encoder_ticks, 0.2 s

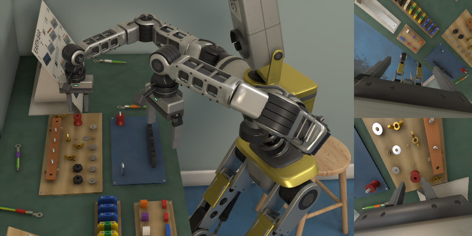R joints 103 78 -107 87 -86 86 -51, 416 -482 70, -1 1 -100, 87 -50 -1, 42. L joints 132 19 -101 86 -51 97 -115, 401 46 311, 0 0 -100, 0 -100 0, 110. Torso joints 338. Base. Camera 999 986 1152, -46 -67 -58, -84 54 4
3223,2933,827,3041,1064,3028,1467,42,3547,2259,899,3022,1466,3146,744,110,338,0,0,2048

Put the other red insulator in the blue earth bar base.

3214,2923,809,3024,1063,2997,1459,42,3546,2259,899,3021,1467,3146,744,110,338,0,0,2048
